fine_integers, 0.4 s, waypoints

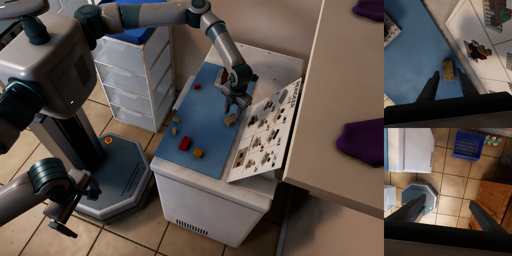R 393 -408 1082, 0 0 -100, 0 -100 0, 128. L 701 225 903, 0 1 -100, 89 -46 -1, 50. Base. Camera 768 -540 1927, -17 52 -84, 94 34 1
39340,-40817,108239,-31402,-5,34,12800,70081,22524,90335,-26766,-16330,-4,5033,0,0,0

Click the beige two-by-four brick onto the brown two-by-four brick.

39360,-40808,108233,-31411,-4,21,12800,70098,22510,87841,-26771,-16332,-8,5033,-6,1,3
